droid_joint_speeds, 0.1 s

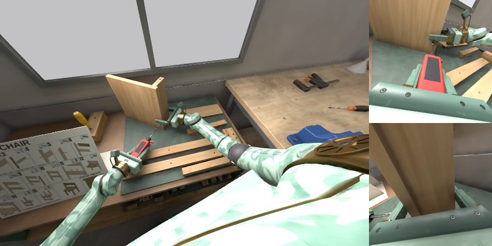R joints 29 14 -18 61 -83 37 -101, 635 -141 94, 74 64 -17, 65 -76 0, 95. L joints 22 28 -53 93 -141 11 -14, 482 18 72, 62 -72 -31, -76 -65 2, 42. Torso joints 364. Base. Head -27 50. Camera 125 -34 625, 57 -29 -77, -45 -89 0

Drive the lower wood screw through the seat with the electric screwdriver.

[0.00, 0.00, 0.00, -0.01, 0.00, 0.00, 0.00, 0.50, 0.07, -0.07, -0.02, -0.08, 0.01, 0.02, -0.01, 0.71, 0.000, 0.000, 0.000, 0.00, 0.00, 0.00]
